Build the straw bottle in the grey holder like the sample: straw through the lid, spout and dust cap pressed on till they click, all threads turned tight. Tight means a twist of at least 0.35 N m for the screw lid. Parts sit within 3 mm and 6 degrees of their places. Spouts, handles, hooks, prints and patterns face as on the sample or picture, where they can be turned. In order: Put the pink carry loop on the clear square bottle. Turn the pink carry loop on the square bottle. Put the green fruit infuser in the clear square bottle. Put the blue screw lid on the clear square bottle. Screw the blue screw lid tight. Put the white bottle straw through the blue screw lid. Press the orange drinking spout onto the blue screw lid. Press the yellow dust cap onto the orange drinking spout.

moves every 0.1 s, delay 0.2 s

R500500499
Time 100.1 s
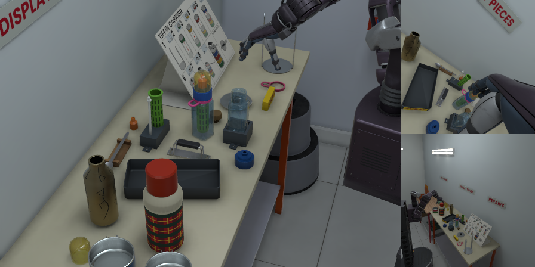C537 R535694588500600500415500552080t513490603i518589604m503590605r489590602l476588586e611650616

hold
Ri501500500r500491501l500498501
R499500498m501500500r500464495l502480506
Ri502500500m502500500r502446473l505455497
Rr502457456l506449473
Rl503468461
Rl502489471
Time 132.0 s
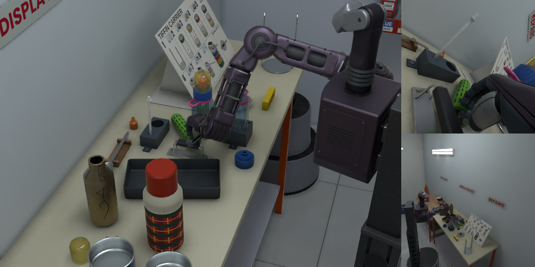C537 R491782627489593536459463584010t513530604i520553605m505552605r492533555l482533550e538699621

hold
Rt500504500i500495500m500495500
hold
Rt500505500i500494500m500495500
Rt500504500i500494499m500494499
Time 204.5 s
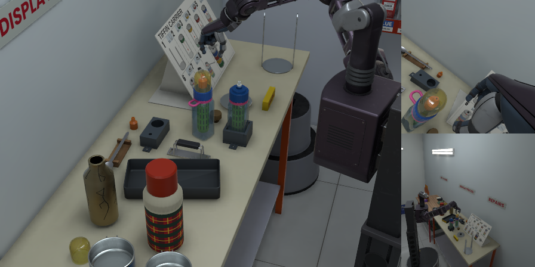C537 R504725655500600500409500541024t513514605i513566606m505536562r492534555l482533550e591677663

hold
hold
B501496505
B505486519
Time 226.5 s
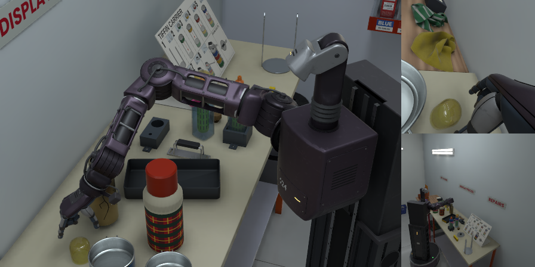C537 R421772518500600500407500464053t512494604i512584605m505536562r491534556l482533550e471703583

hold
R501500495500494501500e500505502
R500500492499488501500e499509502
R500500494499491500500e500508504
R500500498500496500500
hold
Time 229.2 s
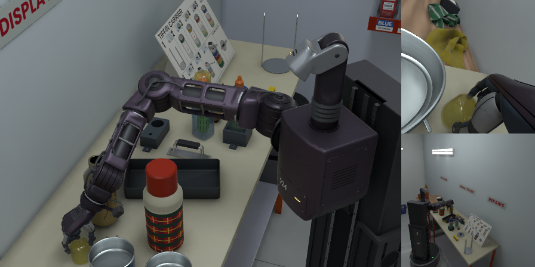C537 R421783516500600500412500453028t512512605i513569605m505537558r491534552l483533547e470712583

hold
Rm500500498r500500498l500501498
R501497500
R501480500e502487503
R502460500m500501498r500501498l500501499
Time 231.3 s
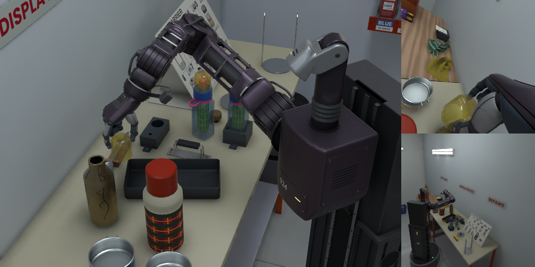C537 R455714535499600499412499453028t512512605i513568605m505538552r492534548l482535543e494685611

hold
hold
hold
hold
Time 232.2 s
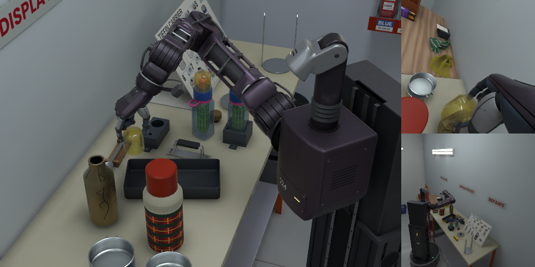C537 R458714541500600500410500457028t512512605i513568605m505538552r492534548l482535543e498686615

B499500453
B499500467
B500500484
B501500486
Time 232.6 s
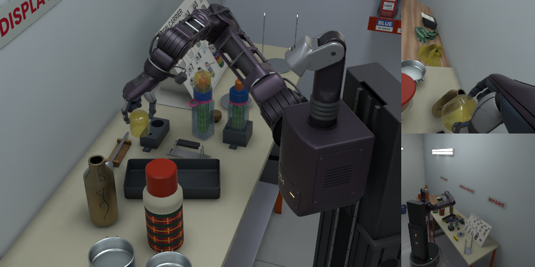C537 R461714558500600500405499469028t512512605i513568605m505538552r492534548l482535543e510686625

B500500472
B500500455
B500499448
B500499453
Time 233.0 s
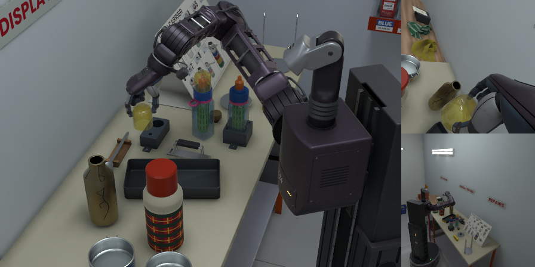C537 R463714567500600500403500477028t512512605i513568605m505538552r492534548l482535543e518686630

B500500469
B500501485
B500500485
R500500498 B500500470
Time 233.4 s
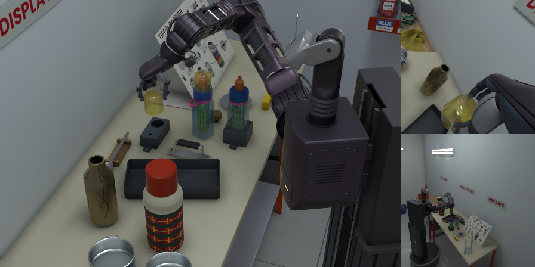C537 R467714579499600500401499487028t512512605i513568605m505538552r492534548l482535543e528686636

B500500454
B500500449
B500499455
B500500471
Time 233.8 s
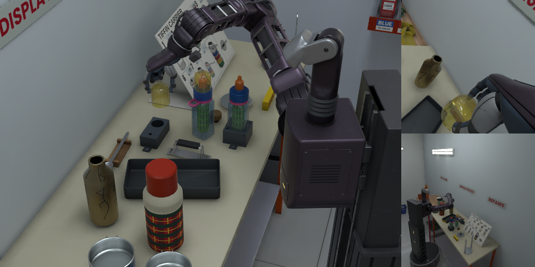C537 R474714592500600500400500499028t512512605i513568605m505538552r492534548l482535543e541686641

B499500486
B500500484
B500500468
B500500453
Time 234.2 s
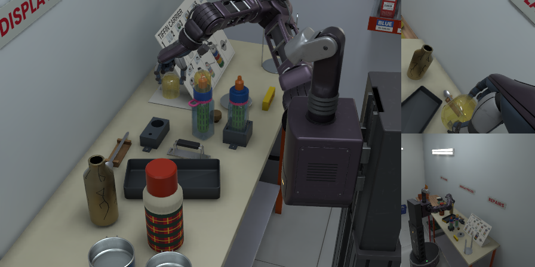C537 R478714599500600500400500506028t512512605i513568605m505538552r492534548l482535543e549686644

B500500450
B500500457
B500500473
B500500486
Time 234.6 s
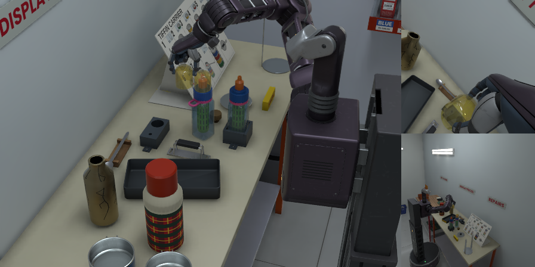C537 R489714612499600500402499520028t512512605i513568605m505538552r492534548l482535543e565686647

B500500483
B500500467
B500499452
B500499449
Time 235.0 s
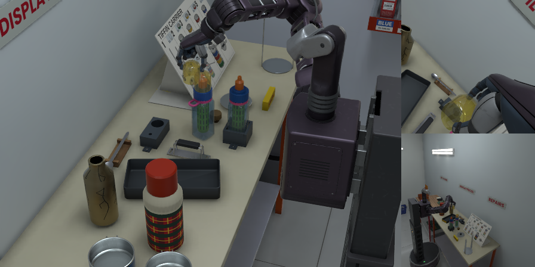C537 R493714618500600500404500526028t512512605i513568605m505538552r492534548l482535543e572686647

B500500457
B500500474
B500500487
B500500483
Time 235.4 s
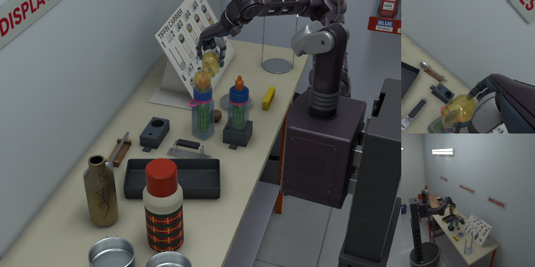C537 R505714628499600500407499538028t512512605i513568605m505538552r492534548l482535543e585686647

B500500466
B500500452
B500500449
B500500457
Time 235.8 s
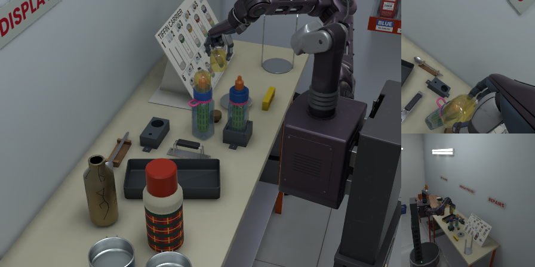C537 R514714634500600500411500547028t512512605i513568605m505538552r492534548l482535543e597686646

B500500475
hold
hold
hold
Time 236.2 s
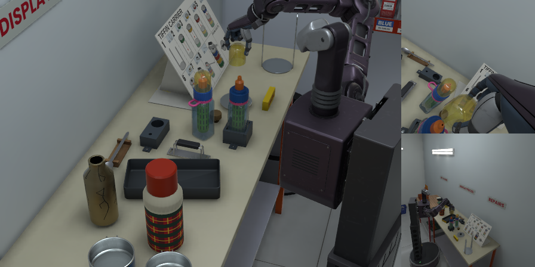C537 R524714639499600500416499554028t512512605i513568605m505538552r492534548l482535543e607686644

hold
hold
R502508499500499500500
R505517499
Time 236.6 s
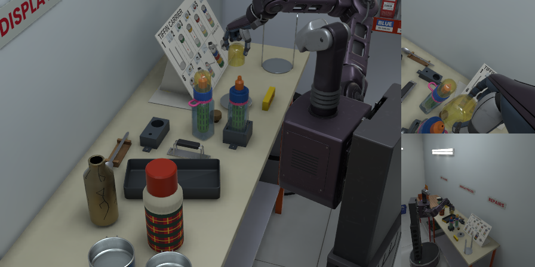C537 R523714639500600500416500554028t512512605i513568605m505538552r492534548l482535543e607686644

R506521500500499500500
R506519500500499500500
R504512499500499499500
R501505499
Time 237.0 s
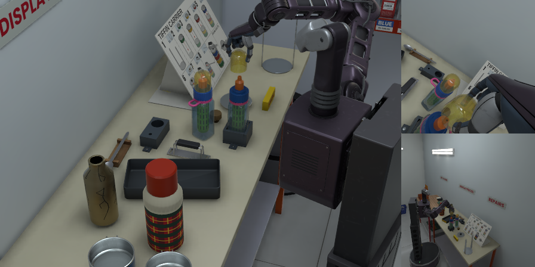C537 R525721639499600500415499552028t512512605i513568605m505538552r492534548l482535543e609691645

hold
hold
hold
hold
hold
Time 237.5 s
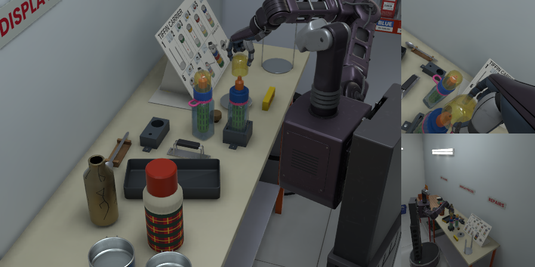C537 R526723639500600500415500552028t512512605i513568605m505538552r492534548l482535543e610692646

R499499499
R498499499
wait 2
R500500499
hold
R500501499
R501503498
R501508498500500501500
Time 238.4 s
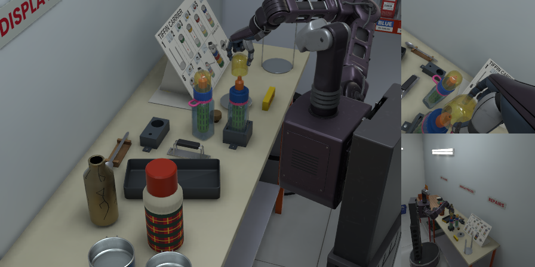C537 R526723640500600500415500552028t512512605i513568605m505538552r492534548l482535543e610692646

R501515498
R500520499
R500522499
R499520499
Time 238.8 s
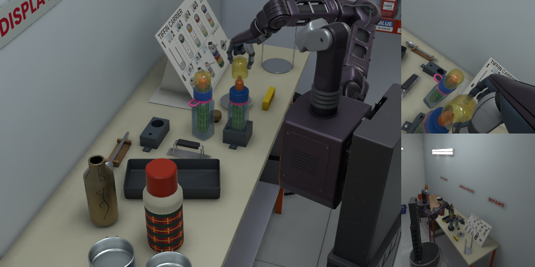C537 R526727639499600500414499552028t512512605i513568605m505538552r492534548l482535543e611695646

R499517499
R500514499
R500512499
R500509499
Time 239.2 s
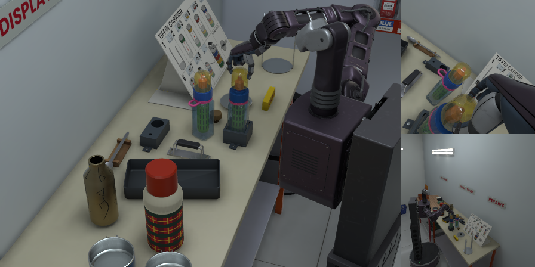C537 R526735639499600500414499552029t512511605i513569605m505538552r492534548l482535543e611699647

hold
hold
hold
R499506499t501522495i502477496r500501499
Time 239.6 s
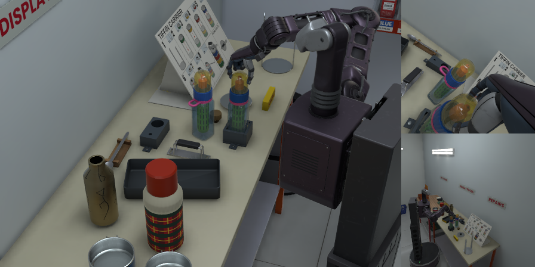C537 R526738639499600500415499552029t513512605i512570605m505538552r492534548l482535543e611700647

R499509499t501525494i502475495e501500500
R500512500i503475495
R500513500r500501500
R500516500
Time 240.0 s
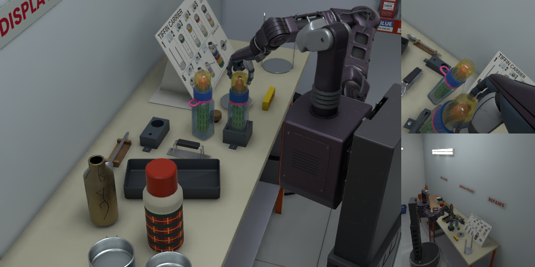C537 R526738639498600501414498552029t512512604i512570605m505538552r492535547l482535543e611699647

R500517500
R500516500
hold
hold
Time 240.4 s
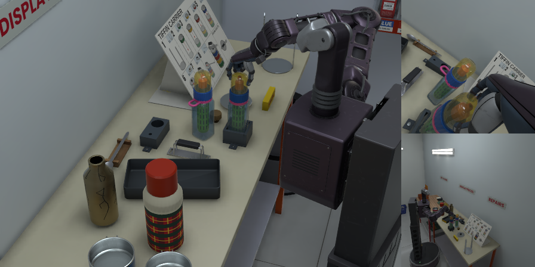C537 R526739639497600501415497552029t512513604i513570605m505538553r492536547l482535543e612700647

R500510500t501512499i501487499
R500506499t500501500i500500501
R499503499t500498500i500502500
R500502499t500496500i500504500
R500500499t500488500i500509500m500500502r500500501l500500501
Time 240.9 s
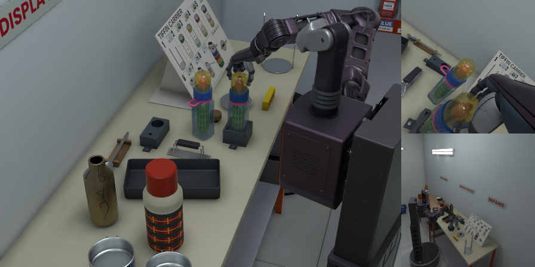C537 R526739639499600501415498552031t512511604i512572605m505538552r492536547l482535543e611700647

R500497498t500481500i500514499m500497504r500499504l500499503
R499484499t501486500i501509500m500500506r500499503
R499469499t501494500i500503500m500500507r500498505l501498504
R500458497m500500506r500500503l500500503
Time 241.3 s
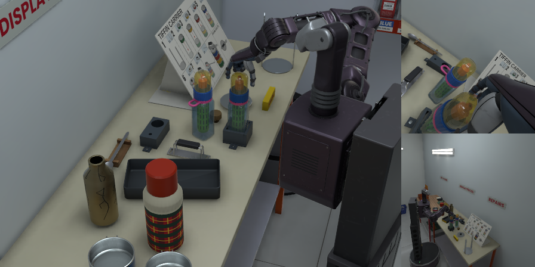C537 R526737639499600500415499552054t512494604i512586605m505536556r492535550l482534545e611699647

R502454493m500500504r500501503e499479493
R505462487r500500502l500500501
R508475482l500500501
R506489486
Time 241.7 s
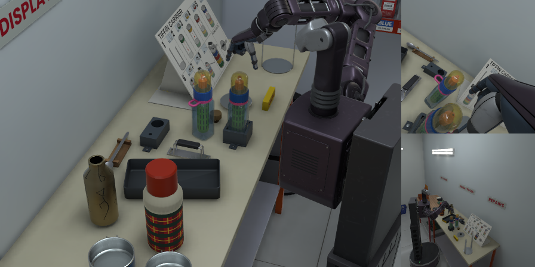C537 R527720637499600500415499552054t513494604i512584605m505536562r492535554l482534548e611691645

R502497494r500499501l500500501
Rl501499501
hold
hold
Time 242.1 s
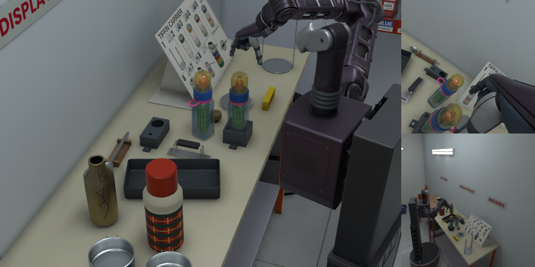C537 R529717633499600500415499552054t513494604i512584605m505537562r492534555l482533550e611690644

hold
hold
hold
hold
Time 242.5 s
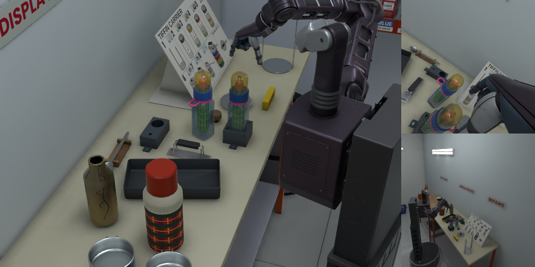C537 R529717633499600500415499552054t513494604i512584605m505537562r492533555l482533550e611690644

hold
hold
hold
hold
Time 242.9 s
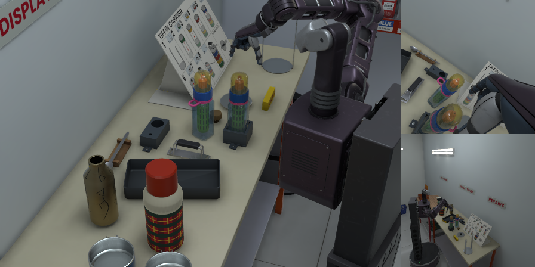C537 R529717633499600500415499552054t513494604i512584605m505537562r492533555l482533550e611690644

done
